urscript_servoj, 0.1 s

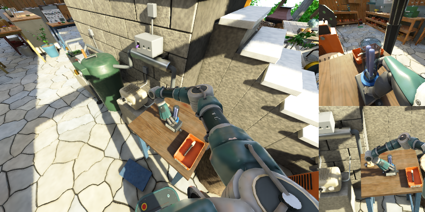R joints 75 25 -108 53 102 -111 -122, 485 -256 81, -19 -54 -82, -95 31 1, 50, tips 17 13 124, 24 78 126, 6 79 125, -10 42 56, -22 42 51. Torso joints 768. Base. Camera 127 -29 687, 63 -21 -75, -32 -95 0
servoj([1.3058, 0.4317, -1.8810, 0.9164, 1.7789, -1.9429, -2.1242])
rq_move(123)
set_thumb([0.017, 0.013, 0.124])
set_index([0.024, 0.078, 0.126])
set_middle([0.006, 0.079, 0.125])
set_ring([-0.010, 0.042, 0.056])
set_little([-0.022, 0.042, 0.051])
set_torso([0.768])
set_base([0.000, 0.000, 0.0000])

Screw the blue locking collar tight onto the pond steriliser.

servoj([1.2593, 0.4229, -1.7792, 0.7015, 1.8979, -1.9610, -1.9727])
rq_move(162)
set_thumb([0.017, 0.048, 0.115])
set_index([0.022, 0.055, 0.121])
set_middle([0.005, 0.059, 0.120])
set_ring([-0.011, 0.042, 0.056])
set_base([0.000, 0.000, 0.0001])
